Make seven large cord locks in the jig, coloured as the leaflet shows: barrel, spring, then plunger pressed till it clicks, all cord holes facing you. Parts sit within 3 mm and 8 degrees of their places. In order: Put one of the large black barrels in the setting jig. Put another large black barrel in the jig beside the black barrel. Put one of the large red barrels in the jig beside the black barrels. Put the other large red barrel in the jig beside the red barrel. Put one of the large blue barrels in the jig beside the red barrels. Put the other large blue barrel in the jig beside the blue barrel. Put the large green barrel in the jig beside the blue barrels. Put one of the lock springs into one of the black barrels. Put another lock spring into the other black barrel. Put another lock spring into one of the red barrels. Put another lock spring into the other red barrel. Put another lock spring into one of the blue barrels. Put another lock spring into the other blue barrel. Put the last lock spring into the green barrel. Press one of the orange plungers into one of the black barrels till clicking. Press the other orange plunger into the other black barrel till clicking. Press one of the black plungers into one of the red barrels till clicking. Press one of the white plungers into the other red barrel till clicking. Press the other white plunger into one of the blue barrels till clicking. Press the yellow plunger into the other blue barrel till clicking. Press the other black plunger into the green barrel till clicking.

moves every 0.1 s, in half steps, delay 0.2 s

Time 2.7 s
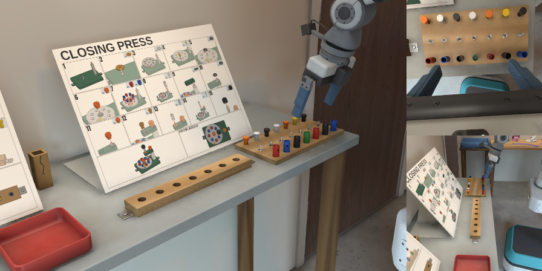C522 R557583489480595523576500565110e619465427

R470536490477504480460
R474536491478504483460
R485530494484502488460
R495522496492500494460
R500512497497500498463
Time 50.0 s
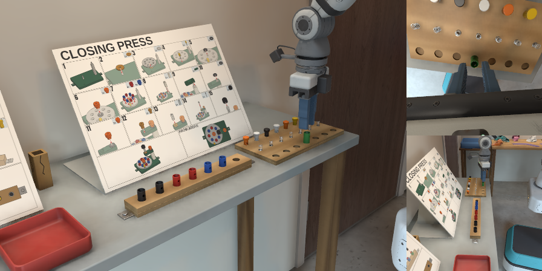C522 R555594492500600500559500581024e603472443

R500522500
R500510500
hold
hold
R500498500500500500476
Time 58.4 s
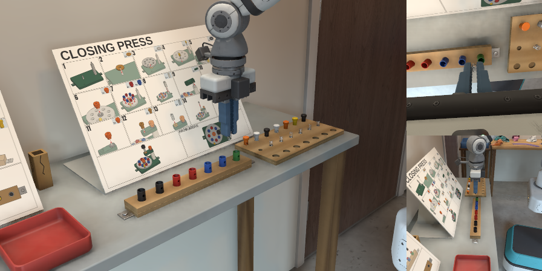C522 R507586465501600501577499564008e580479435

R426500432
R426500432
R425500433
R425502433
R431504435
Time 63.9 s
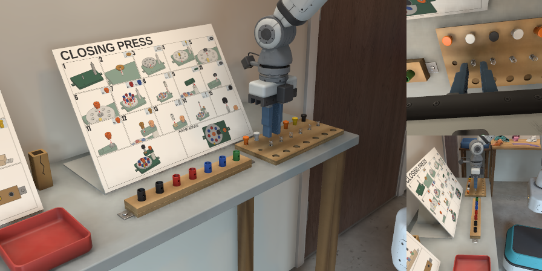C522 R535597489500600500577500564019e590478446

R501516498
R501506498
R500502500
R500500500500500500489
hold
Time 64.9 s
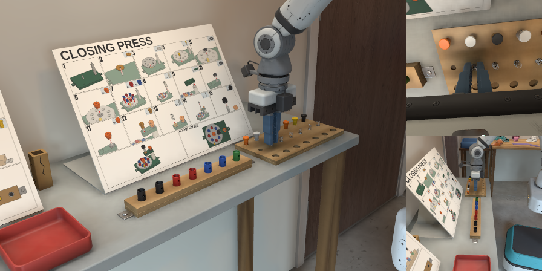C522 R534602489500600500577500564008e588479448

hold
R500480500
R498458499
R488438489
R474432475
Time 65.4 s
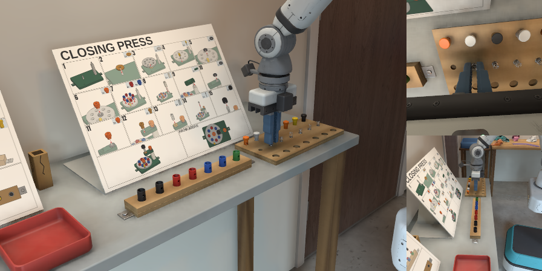C522 R534600489499600500577500564008e589479447

R448448453
R427472435498500499500
R418490426
R417498425
R417500425
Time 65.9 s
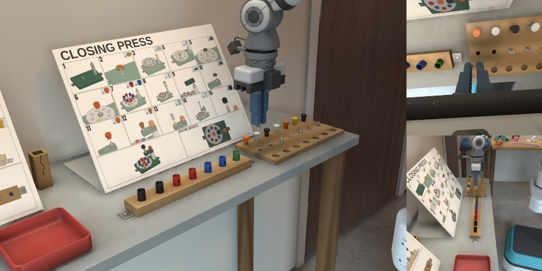C522 R524587480500600500577500564008e589476440

R415500423
R417500425
R417500425
R417500425
R417500425
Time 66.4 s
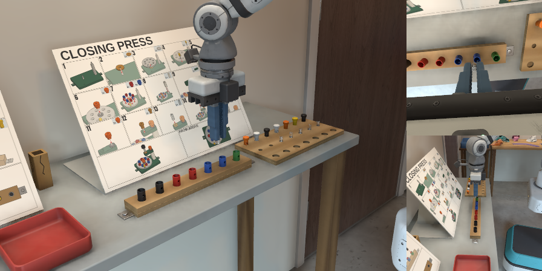C522 R501586459500600500577500564008e577481433

R421504428
R429510434
R446518452
R466522469
R485514486
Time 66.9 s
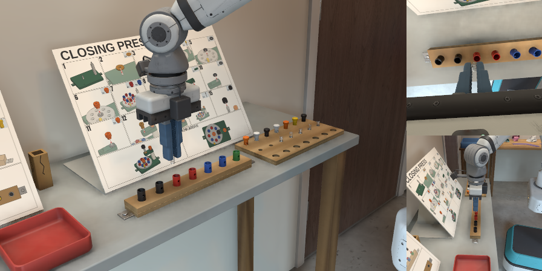C522 R477588438500600500577499564008e560493425

R495504496
hold
hold
R500510500
R501518498
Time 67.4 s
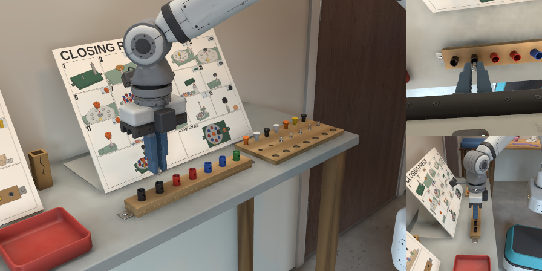C522 R474590436500600500577500564008e558495424

R498520499
R500516500
R500514500
R500514500
hold
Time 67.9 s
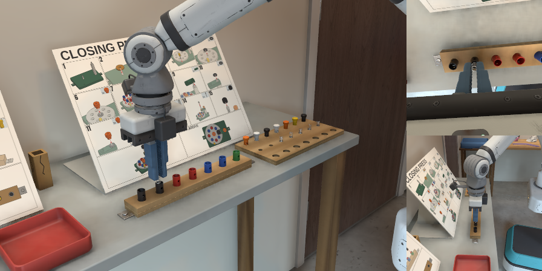C522 R474594436500600500577500564008e557496424

hold
hold
R500500500500500500508
hold
hold
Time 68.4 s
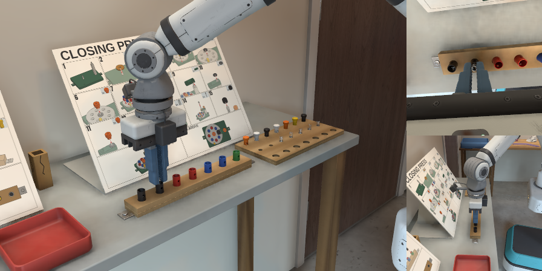C522 R474596436500600500577500564008e557497424

hold
hold
hold
R503486502500500500503
R511474508
R531474526
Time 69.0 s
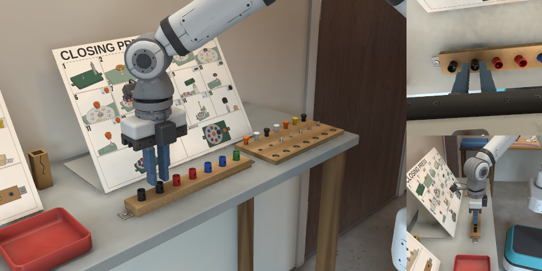C522 R474596436500600500577500564019e557497424

R551482546
R567490561
R575496567
R577500568
R575500569
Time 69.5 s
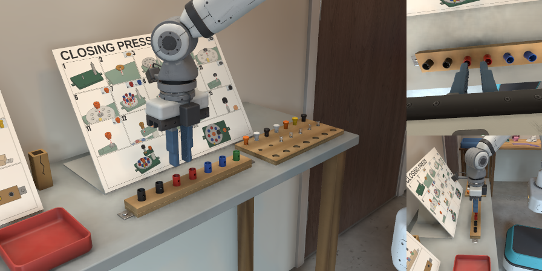C522 R489591448499600500577500564019e567487430

R575500569
R577498568
R577498568
R577500568
R575500569
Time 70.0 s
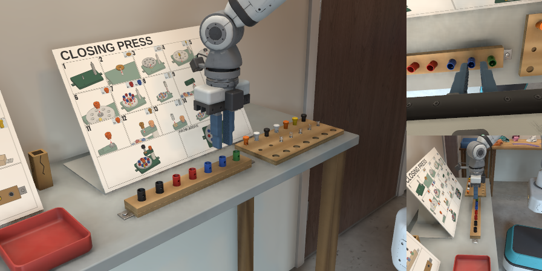C522 R508591465499600500577501564019e578481435

R577498568
R577500568
R574502568
R572508564501500498500
R567514558
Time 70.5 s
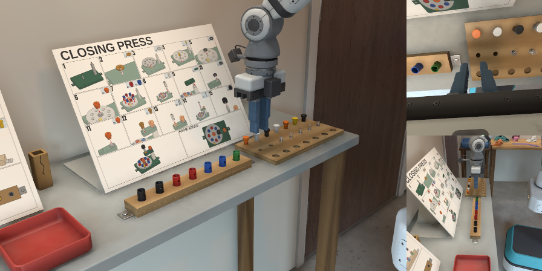C522 R528591483499600499577501564019e589476442

R547522541
R526528525
R510520510
hold
hold
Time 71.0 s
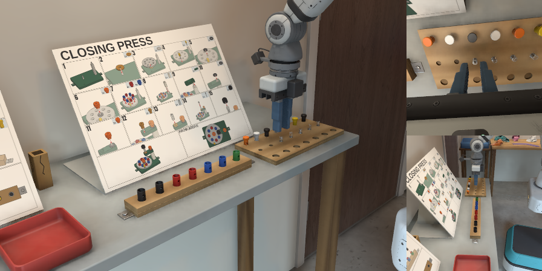C522 R541597495500600500577501564019e593477448

R500500500
R500502500
R500514500
R498524499
R498524499
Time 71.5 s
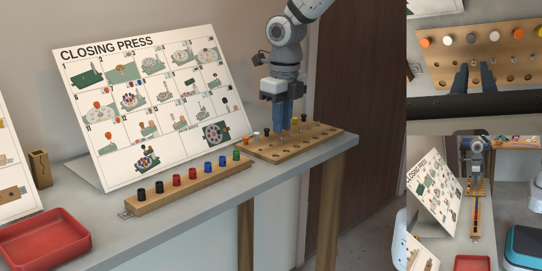C522 R541597495500600500577500564019e593477448

R498516499
hold
R500502500
R500500500500500500489
hold
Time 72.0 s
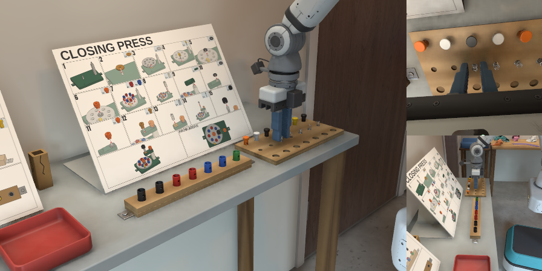C522 R541602495500600500577500564019e591479450

hold
hold
R501500498500500500497
hold
R500498500
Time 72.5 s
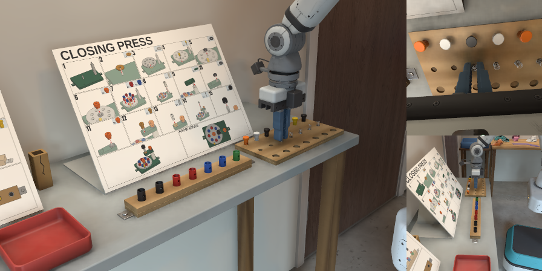C522 R541602495500600500577500564008e591479450

hold
hold
R500482500
R498460499
R488440489
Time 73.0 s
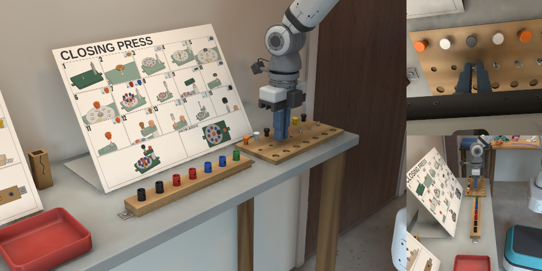C522 R541601495500600500577500564008e591478450

R474432475
R452448454
R430470437
R417488427
R417496425
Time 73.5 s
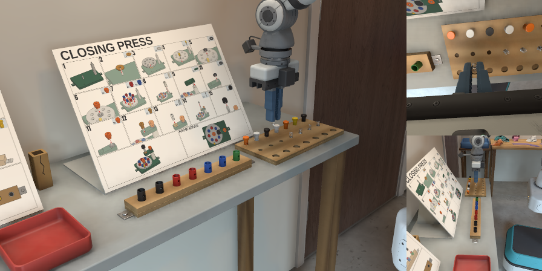C522 R533587487500600500577500564008e594475443

R418500426
R418502426
R417502425
R417500425
R418500426
